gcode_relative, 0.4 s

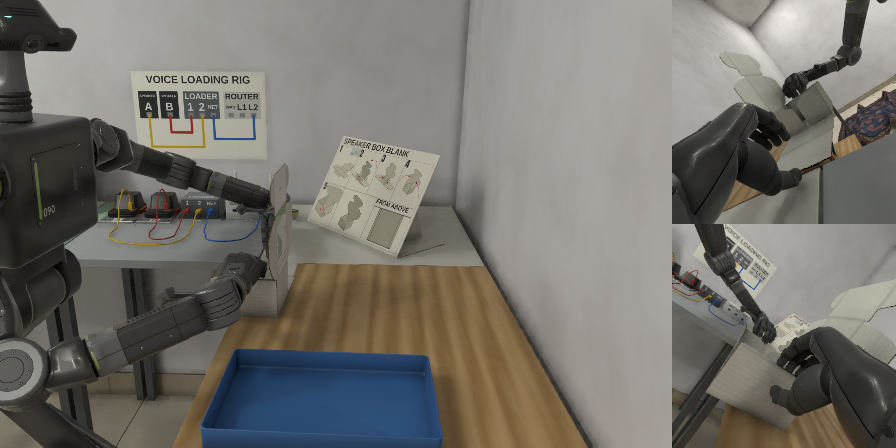R 435 33 79, -3 72 -70, -3 70 72, 26, tips 15 29 124, 21 70 126, 4 70 126, -12 68 122, -27 68 109. L 405 361 37, 14 -70 -70, -14 69 -71, 40, tips 15 -19 125, 21 -74 125, 4 -74 125, -12 -75 122, -27 -77 109. Base. Camera 769 -998 555, -13 94 -31, 99 14 0

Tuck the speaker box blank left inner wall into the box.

T1 G91 G1 X0.5 Y-6.4 Z0.1 A0.0 B0.0 C0.0 S8.8
T1 M100 (index) -0.6 -2.8 -0.8
T1 M100 (middle) 0.1 -1.8 -0.1
T1 M100 (ring) 0.0 -1.7 0.5
T2 G91 G1 X0.0 Y0.0 Z0.0 A0.0 B0.0 C0.0 S39.4
